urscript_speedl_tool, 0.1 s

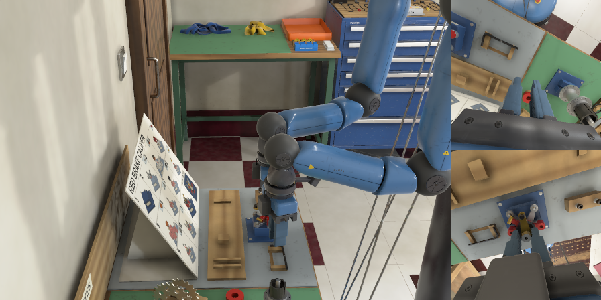R 112 786 1182, 0 100 0, 6 0 100, 22. L 114 740 967, 0 100 0, 27 0 -96, 19. Base. Camera 881, 0 47 88, 100 1 0

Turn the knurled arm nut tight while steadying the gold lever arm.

speedl(in_tool([0.012, 0.031, -0.124, 0.54, 0.01, 0.09]), a=5) # right
rq_move(197) # right
speedl(in_tool([0.041, -0.125, 0.016, 0.00, 0.00, -1.22]), a=5) # left
rq_move(196) # left
set_base([0.000, 0.000, 0.00])
